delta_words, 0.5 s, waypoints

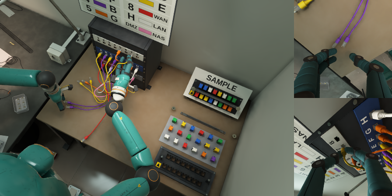R -54 879 611, 21 -9 97, -50 85 19, 12, tips 0 -7 145, 12 12 143, -12 33 147. L -386 1110 497, -1 100 0, 35 0 -94, 31, tips 0 25 145, 12 -23 146, -12 -24 147. Base. Camera 1171, 3 90 43, 100 -3 0

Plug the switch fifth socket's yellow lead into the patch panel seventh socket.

R right 8 away 9 tipaway 0 close 12t500514493i500478490m500500500 L away 1 tipaway 0 open 1t500500500i500500500m500500499 B500500500
